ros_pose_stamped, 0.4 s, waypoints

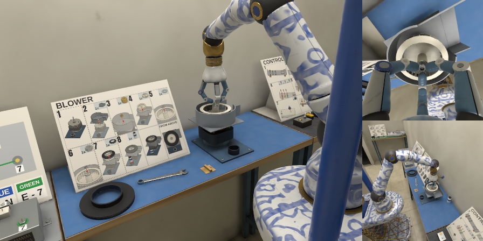R 540 93 991, -1 -1 -100, -71 -70 1, 16, tips 0 -16 132, 13 7 132, -14 8 132. Base. Camera -359 518 1351, 88 -28 -39, -33 -94 -7
pose: {position: {x: 0.5399, y: 0.0934, z: 0.9914}, orientation: {x: 0.923, y: -0.385, z: -0.001, w: 0.007}}
gripper: {position: 0.0157}
thumb: {thumb_x: 0.0000, thumb_y: -0.0161, thumb_z: 0.1323}
index: {index_x: 0.0134, index_y: 0.0073, index_z: 0.1317}
middle: {middle_x: -0.0141, middle_y: 0.0077, middle_z: 0.1325}
base: {forward: 0.0000, left: 0.0000, turn_left: 0.000}

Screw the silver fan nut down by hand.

pose: {position: {x: 0.5403, y: 0.0931, z: 0.9897}, orientation: {x: 0.995, y: -0.104, z: 0.001, w: 0.008}}
gripper: {position: 0.0175}
thumb: {thumb_x: 0.0000, thumb_y: -0.0172, thumb_z: 0.1322}
index: {index_x: 0.0147, index_y: 0.0081, index_z: 0.1326}
middle: {middle_x: -0.0151, middle_y: 0.0080, middle_z: 0.1325}
base: {forward: 0.0001, left: 0.0001, turn_left: 0.000}
